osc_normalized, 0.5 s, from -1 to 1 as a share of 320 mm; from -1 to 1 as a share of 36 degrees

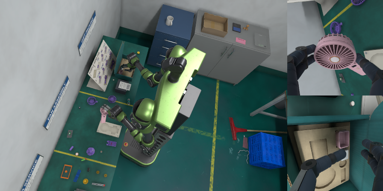R 499 -393 877, 41 18 -89, 86 25 44, 32, tips 0 11 133, 12 61 147, -12 61 147. L 407 133 1023, 72 -19 -67, -65 18 -74, 74, tips 0 47 145, 12 -44 147, -12 -45 147. Base. Camera 32 657 2666, 9 -44 -89, -88 -46 14

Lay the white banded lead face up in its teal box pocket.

[-0.193, 0.290, 0.059, 0.076, -0.130, 0.064, 0.48, 0.000, 0.000, 0.000, 0.000, 0.000, 0.000, 0.000, 0.000, 0.000, 0.001, 0.001, 0.000, 0.000, 0.000, 0.000, 0.05, 0.000, 0.000, 0.000, 0.000, 0.000, 0.000, 0.000, 0.000, 0.000, 0.000, 0.000, 0.000]
